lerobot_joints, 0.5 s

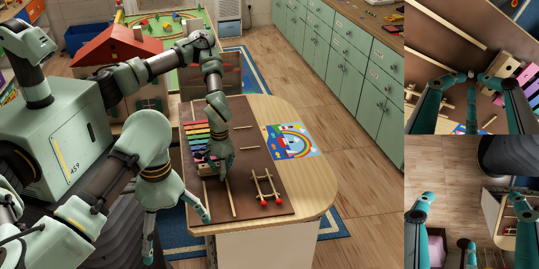R joints 104 35 -77 110 -120 133 120, 428 -149 298, 0 0 -100, 0 100 0, 142, tips 0 -82 147, 71 41 147, -71 41 147. L joints 105 57 -127 124 -119 78 -139, 391 296 54, 0 1 -100, -100 5 0, 26, tips 0 21 146, 18 -10 147, -18 -11 147. Torso joints 331. Base. Camera 701 -541 863, -33 74 -59, 93 35 -7
{"right_j1.pos": 104.2, "right_j2.pos": 35.3, "right_j3.pos": -77.0, "right_j4.pos": 110.4, "right_j5.pos": -120.5, "right_j6.pos": 133.3, "right_j7.pos": 119.7, "right_grip.pos": 100, "right_thumb_x.pos": 0.0, "right_thumb_y.pos": -81.8, "right_thumb_z.pos": 146.7, "right_index_x.pos": 70.7, "right_index_y.pos": 40.8, "right_index_z.pos": 146.7, "right_middle_x.pos": -70.7, "right_middle_y.pos": 40.8, "right_middle_z.pos": 146.7, "left_j1.pos": 105.1, "left_j2.pos": 57.2, "left_j3.pos": -126.6, "left_j4.pos": 123.9, "left_j5.pos": -118.9, "left_j6.pos": 78.2, "left_j7.pos": -139.3, "left_grip.pos": 18, "left_thumb_x.pos": 0.0, "left_thumb_y.pos": 21.1, "left_thumb_z.pos": 146.5, "left_index_x.pos": 18.0, "left_index_y.pos": -10.0, "left_index_z.pos": 146.8, "left_middle_x.pos": -17.9, "left_middle_y.pos": -10.5, "left_middle_z.pos": 147.0, "t1.pos": 330.9, "forward.pos": 0.0, "left.pos": 0.0, "turn_left.pos": 0.0}

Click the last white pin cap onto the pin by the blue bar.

{"right_j1.pos": 104.2, "right_j2.pos": 35.3, "right_j3.pos": -77.0, "right_j4.pos": 110.4, "right_j5.pos": -120.5, "right_j6.pos": 133.3, "right_j7.pos": 119.7, "right_grip.pos": 100, "right_thumb_x.pos": 0.0, "right_thumb_y.pos": -81.8, "right_thumb_z.pos": 146.7, "right_index_x.pos": 70.7, "right_index_y.pos": 40.8, "right_index_z.pos": 146.8, "right_middle_x.pos": -70.7, "right_middle_y.pos": 40.8, "right_middle_z.pos": 146.8, "left_j1.pos": 103.7, "left_j2.pos": 56.9, "left_j3.pos": -126.7, "left_j4.pos": 123.5, "left_j5.pos": -119.7, "left_j6.pos": 76.8, "left_j7.pos": -139.2, "left_grip.pos": 18, "left_thumb_x.pos": 0.0, "left_thumb_y.pos": 20.4, "left_thumb_z.pos": 147.0, "left_index_x.pos": 17.9, "left_index_y.pos": -9.9, "left_index_z.pos": 146.8, "left_middle_x.pos": -17.8, "left_middle_y.pos": -10.4, "left_middle_z.pos": 147.0, "t1.pos": 330.9, "forward.pos": 0.0, "left.pos": 0.0, "turn_left.pos": 0.0}
